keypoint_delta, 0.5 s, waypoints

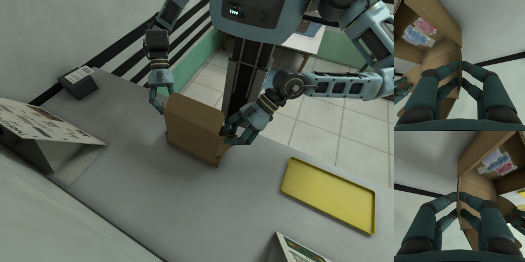R -117 492 429, 5 72 -69, 99 3 10, 0, tips 19 -8 130, 19 5 130, -19 7 130, -19 -5 131. L 98 492 309, -62 72 -32, 43 -3 -90, 0, tips 18 8 130, 19 -5 130, -19 -7 130, -19 6 130. Base. Camera 653, -1 82 57, 100 1 0

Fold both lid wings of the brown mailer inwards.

R553502493433498516431498499t500521488i500470479m500470479r500531479 L466501540549498452535497442t500478487i500530478m500531478r500471480
